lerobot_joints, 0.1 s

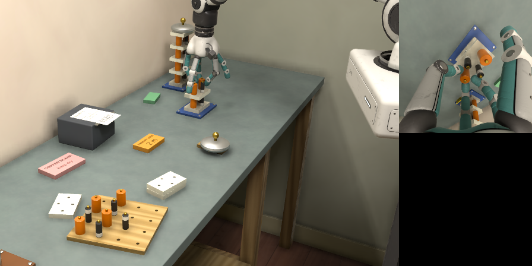R joints 47 64 64 -1 51 -11, 525 -500 92, 0 -2 -100, 81 -58 1, 24, tips 0 -20 145, 95 -31 142, 12 16 146, -12 17 146, -95 -31 142. Torso joints 778. Camera 437 1116 673, 5 -90 -43, -100 -8 5
{"j1.pos": 46.9, "j2.pos": 64.4, "j3.pos": 63.6, "j4.pos": -0.7, "j5.pos": 51.2, "j6.pos": -10.8, "grip.pos": 15, "thumb_x.pos": 0.0, "thumb_y.pos": -20.1, "thumb_z.pos": 144.8, "index_x.pos": 94.8, "index_y.pos": -30.5, "index_z.pos": 142.1, "middle_x.pos": 11.6, "middle_y.pos": 16.2, "middle_z.pos": 145.7, "ring_x.pos": -12.0, "ring_y.pos": 16.7, "ring_z.pos": 145.7, "little_x.pos": -94.7, "little_y.pos": -30.6, "little_z.pos": 142.4, "t1.pos": 778.3}

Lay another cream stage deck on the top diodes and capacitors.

{"j1.pos": 46.9, "j2.pos": 62.9, "j3.pos": 64.5, "j4.pos": -0.7, "j5.pos": 51.8, "j6.pos": -10.8, "grip.pos": 18, "thumb_x.pos": 0.0, "thumb_y.pos": -23.2, "thumb_z.pos": 146.8, "index_x.pos": 108.8, "index_y.pos": -35.3, "index_z.pos": 132.3, "middle_x.pos": 13.6, "middle_y.pos": 18.7, "middle_z.pos": 146.8, "ring_x.pos": -13.5, "ring_y.pos": 18.7, "ring_z.pos": 146.7, "little_x.pos": -107.2, "little_y.pos": -34.6, "little_z.pos": 133.8, "t1.pos": 778.4}
